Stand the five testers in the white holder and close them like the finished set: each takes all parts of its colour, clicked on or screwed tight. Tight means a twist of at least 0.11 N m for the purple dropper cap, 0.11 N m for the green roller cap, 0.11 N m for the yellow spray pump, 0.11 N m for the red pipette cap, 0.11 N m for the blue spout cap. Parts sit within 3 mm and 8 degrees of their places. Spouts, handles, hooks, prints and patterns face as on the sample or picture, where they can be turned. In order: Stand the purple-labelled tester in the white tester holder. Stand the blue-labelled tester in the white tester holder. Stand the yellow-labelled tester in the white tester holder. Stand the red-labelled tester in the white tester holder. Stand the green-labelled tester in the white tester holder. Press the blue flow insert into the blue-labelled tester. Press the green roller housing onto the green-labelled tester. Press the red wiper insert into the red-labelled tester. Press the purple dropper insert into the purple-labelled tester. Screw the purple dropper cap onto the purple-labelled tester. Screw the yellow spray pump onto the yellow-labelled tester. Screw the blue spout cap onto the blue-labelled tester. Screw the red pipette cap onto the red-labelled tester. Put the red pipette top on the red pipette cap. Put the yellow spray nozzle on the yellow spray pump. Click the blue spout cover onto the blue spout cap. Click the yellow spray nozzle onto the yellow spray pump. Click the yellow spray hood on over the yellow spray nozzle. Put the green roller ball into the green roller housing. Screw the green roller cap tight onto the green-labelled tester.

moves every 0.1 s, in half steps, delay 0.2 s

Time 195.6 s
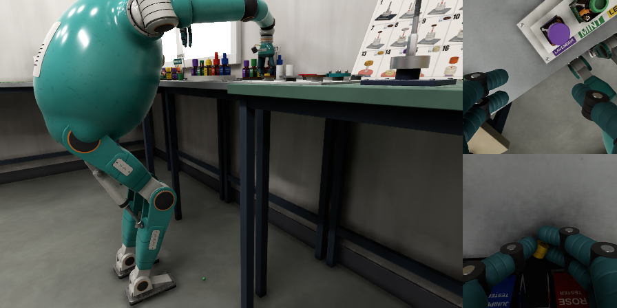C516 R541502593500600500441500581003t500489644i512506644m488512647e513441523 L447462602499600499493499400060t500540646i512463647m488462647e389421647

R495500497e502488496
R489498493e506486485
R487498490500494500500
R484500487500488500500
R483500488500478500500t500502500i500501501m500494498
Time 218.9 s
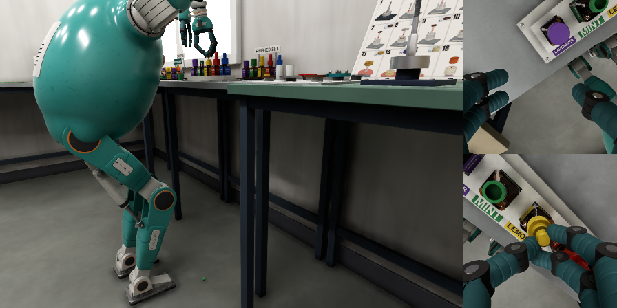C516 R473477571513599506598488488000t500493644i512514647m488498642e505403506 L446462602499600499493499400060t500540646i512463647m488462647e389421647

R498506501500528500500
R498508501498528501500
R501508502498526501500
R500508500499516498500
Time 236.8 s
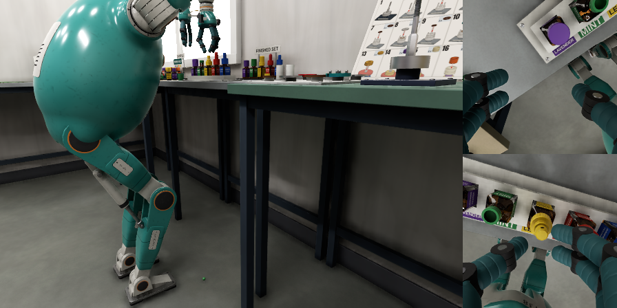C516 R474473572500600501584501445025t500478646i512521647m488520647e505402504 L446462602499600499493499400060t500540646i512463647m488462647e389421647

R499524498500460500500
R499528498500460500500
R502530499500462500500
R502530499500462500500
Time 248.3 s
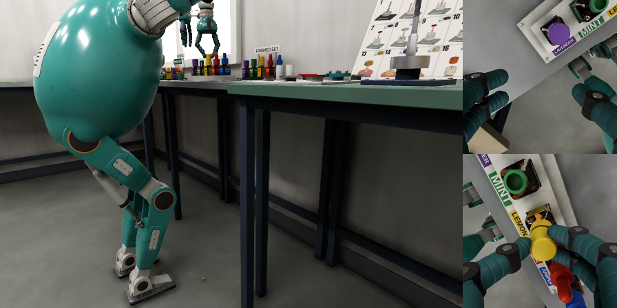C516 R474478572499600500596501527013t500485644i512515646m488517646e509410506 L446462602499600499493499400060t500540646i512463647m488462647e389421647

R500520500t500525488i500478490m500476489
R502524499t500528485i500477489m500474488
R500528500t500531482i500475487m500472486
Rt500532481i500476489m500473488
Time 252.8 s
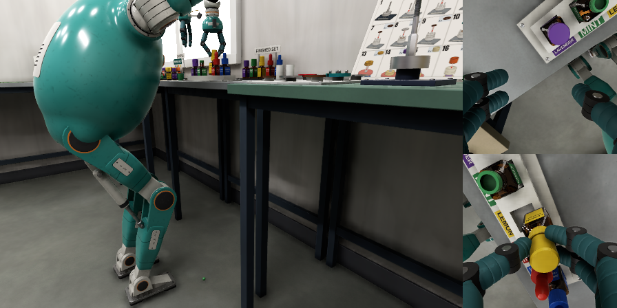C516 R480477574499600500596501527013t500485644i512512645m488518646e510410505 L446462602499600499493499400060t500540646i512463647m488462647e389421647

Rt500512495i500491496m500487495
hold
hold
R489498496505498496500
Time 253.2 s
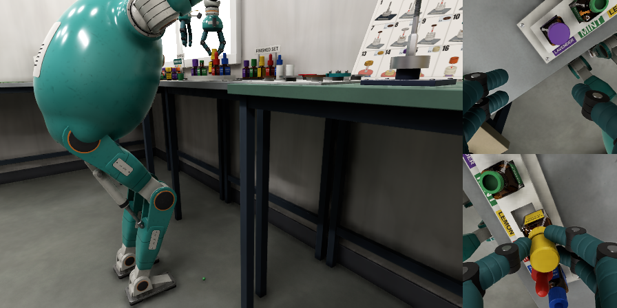C516 R480476574499600500596501527013t500485644i512512645m488518646e510410505 L446462602499600499493499400060t500540646i512463647m488462647e389421647

R478498495508496494500
R474500493508498494500
R478502495508498494500
R485502497506498495500t500514494i500490495m500485494
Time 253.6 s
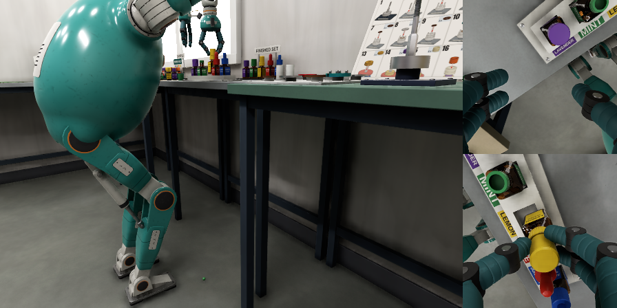C516 R478476573502600503596498528013t500485644i512512645m488518646e510409504 L447462602499600499493499400060t500540646i512463647m488462647e389421647

R490502498t500517493i500488495m500484494
R494502499502500499500t500519492i500486494m500482493
R497500500
hold
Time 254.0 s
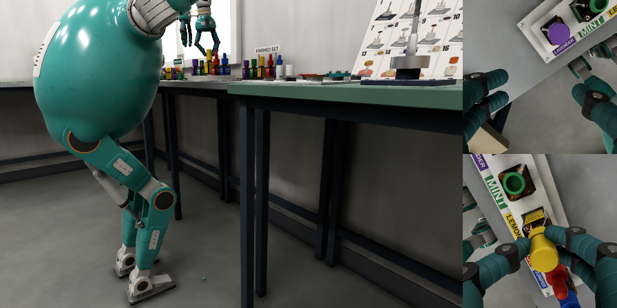C516 R474476572505600507595493529013t500485644i512512645m488518646e509407504 L446462602499600499493499400060t500540646i512463647m488462647e389421647

hold
R500502500
R499504498
R497506500
R500510500
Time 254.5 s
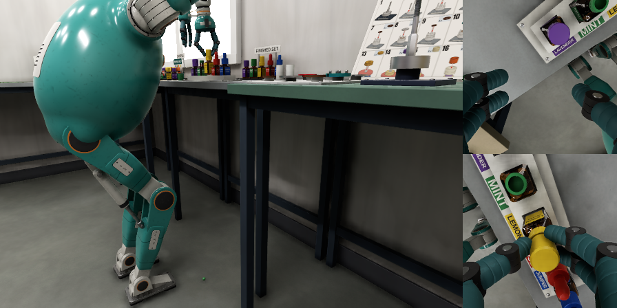C516 R474477572506600508595492529012t500485644i512512645m488518646e509407504 L446462602499600499493499400060t500540646i512463647m488462647e389421647

R500514500
R500514500e498498504
R500512500
R500510500
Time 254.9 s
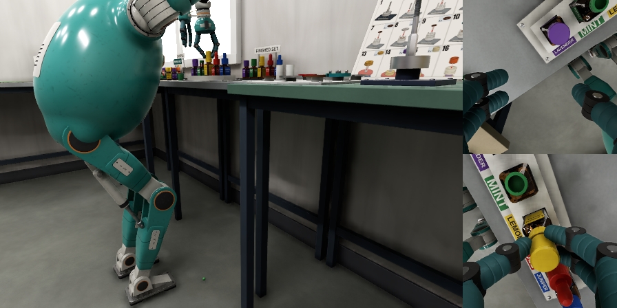C516 R474479572505600508595493529012t500485644i512512645m488518646e509408504 L446462602499600499493499400060t500540646i512463647m488462647e389421647

R500510500
R500506500
hold
hold
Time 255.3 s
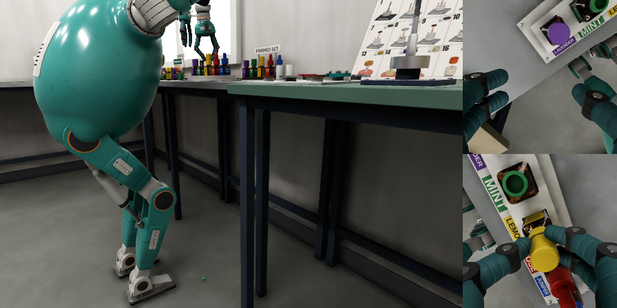C516 R474481572505600508595492529012t500485644i512512645m488518646e509408505 L446462602499600499493499400060t500540646i512463647m488462647e388421647

hold
R500500500t500509496i500493497m500490497
Rt500501500i500499500m500499500
Rt500498500i500502500m500501500
Rt500497500i500503500m500503500
Rt500496500i500504500m500503500
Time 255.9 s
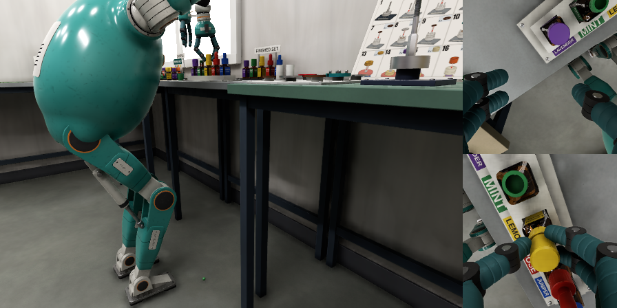C516 R474482572505600508595492529014t500484644i512513646m488519647e509408505 L446462602499600499493499400060t500540646i512463647m488462647e388420647

Rt500493500i500510500m500506499
Rt500493501i500511501m500506500
Ri500508501m500504500
Rt500497501m500501501
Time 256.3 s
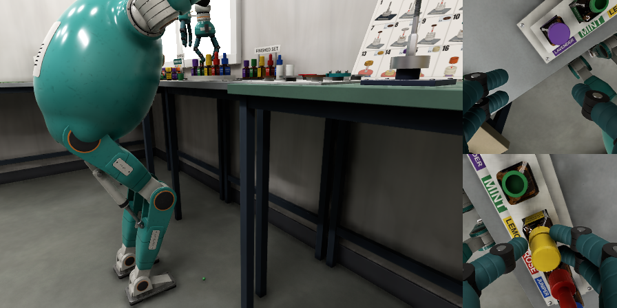C516 R474482572505600508595492529025t500479644i512519646m488523646e509408505 L446462602499600499493499400060t500540646i512463647m488462647e388420647

Rm500499500
Rt500499500
Rt500499500
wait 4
R500484500
R500468500498500501500
R504458502492500506500
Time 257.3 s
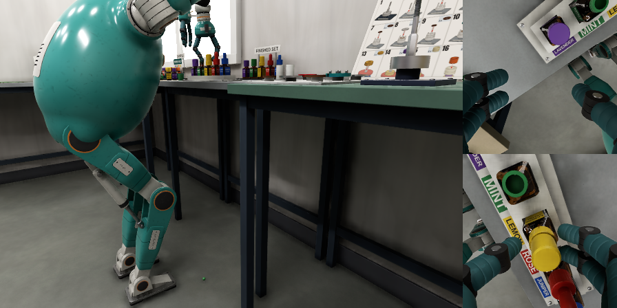C516 R474482572505600508595492529033t500474645i512525647m488525647e509408505 L446462602499600499493499400060t500540646i512463647m488462647e388420647

R508456504486500511500
R524468506489500509500
R538484508
R535500505
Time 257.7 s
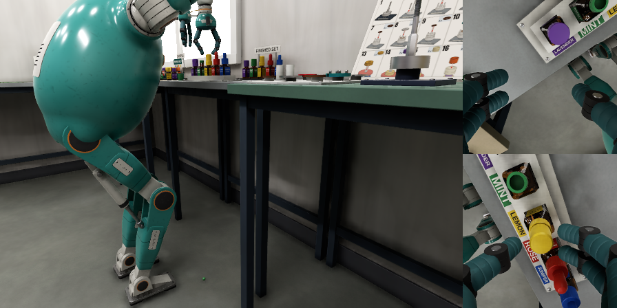C516 R474473572501600503596498529033t500474645i512525647m488525647e508407505 L446462602499600499493499400060t500540646i512463647m488462647e388420647

R522510505
R510514502
R504514502
R500514500500500500500
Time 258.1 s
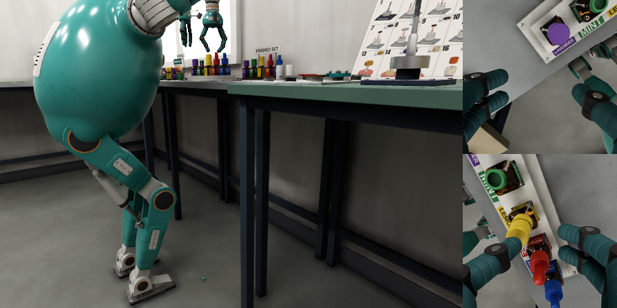C516 R481473574499600501596500530033t500474645i512525647m488525647e510409504 L447462602499600499493499400060t500540646i512463647m488462647e388420647

R500516500
R501522502
R503526500t500498501e500502503
R503526500t500498502
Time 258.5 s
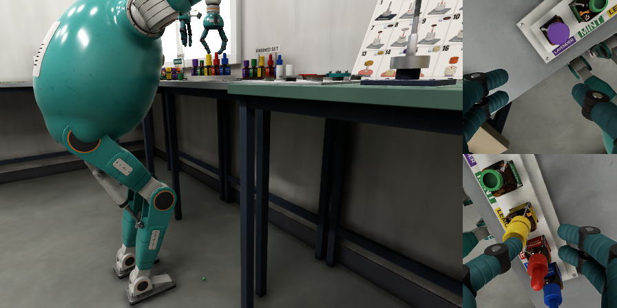C516 R481474574499600501595501530032t500475644i512525647m488525647e511410504 L446462602499600499493499400060t500540646i512463647m488462647e388420647

Rt500497503
Rt500496503
hold
R504524502t500495504 L500500503
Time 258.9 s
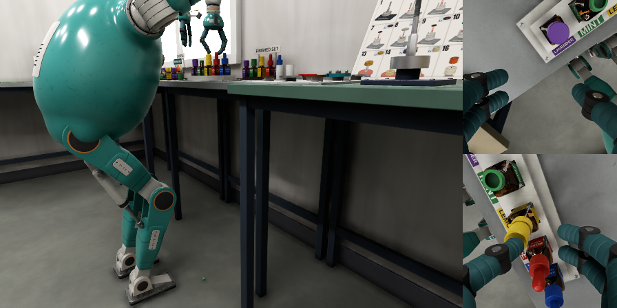C516 R481474574498600501595502530031t500476644i512525647m488525647e510410504 L446462602499600499493499400060t500540646i512463647m488462647e388421647

R503514500t500494504 L489500509
R503502500t500499503i500495500m500496500 L472502516
R502492499t500504501m500495500 L452502524
R498482494t500506500i500495500m500495500 L436502529
R495474478t500503499i500499500m500498500 L426502533
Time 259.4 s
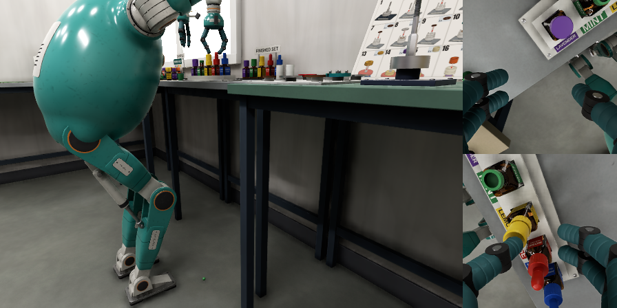C516 R481474574498600500595502530032t500475646i512524647m488525647e510410504 L443462604500600499493499400060t500540646i512463647m488462647e385421648

R497472461t500508497i500495499m500495499 L423504533
R498478457t500502499i500498500m500498500 L432504530
R498484460t500501500m500498500 L444504526
R497490468 L458502519
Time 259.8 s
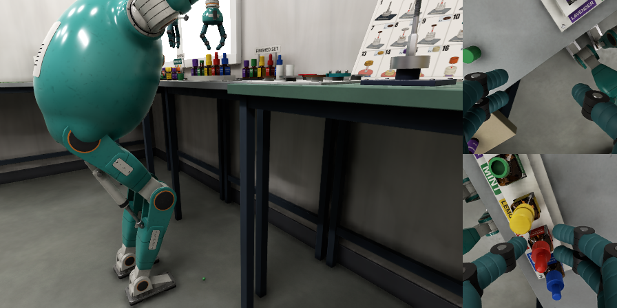C516 R481469569499600501596500530023t500480646i512520647m488520646e510407500 L428463611500600499493499400060t500540646i512463647m488462647e366424648

R499494477 L472502513
R501498489
L497500503
R500500500
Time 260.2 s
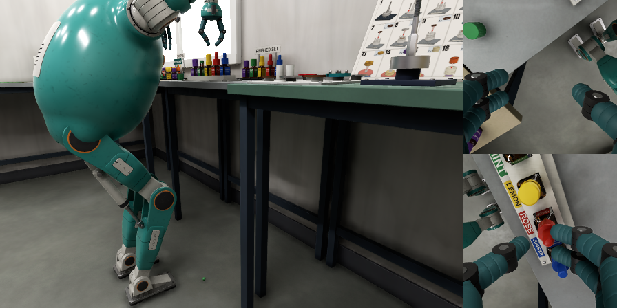C516 R480466562499600501596500530020t500481645i512518647m488518646e511406493 L418463615500600499493499400060t500540646i512463647m488462647e353426646

hold
B499500500
B493501500
B480502500
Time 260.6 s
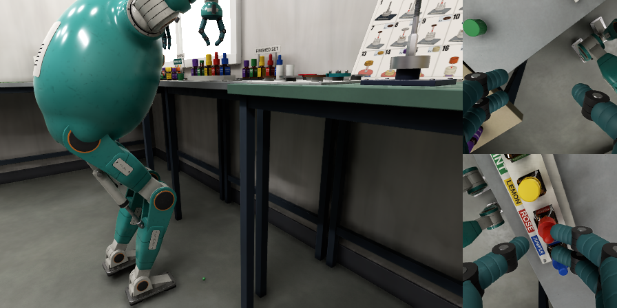C516 R480466562499600501596500530020t500481645i512518647m488518646e511406493 L418463615500600499493499400060t500540646i512463647m488462647e352426646

B466503500
B454504500
B445505500
B441506500
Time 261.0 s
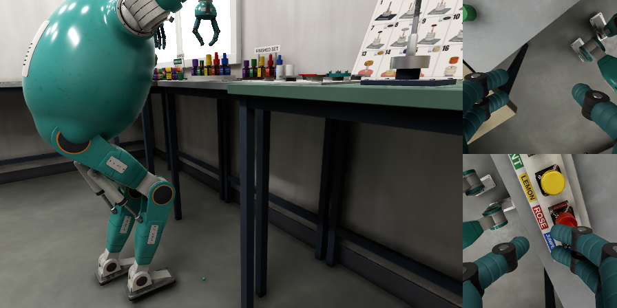C516 R472466557499600500596501530020t500481645i512518647m488518646e505406489 L409463610499600499493499400060t500540646i512463647m488462647e346426642

B440506500
B443506500
B450505500
B460504501
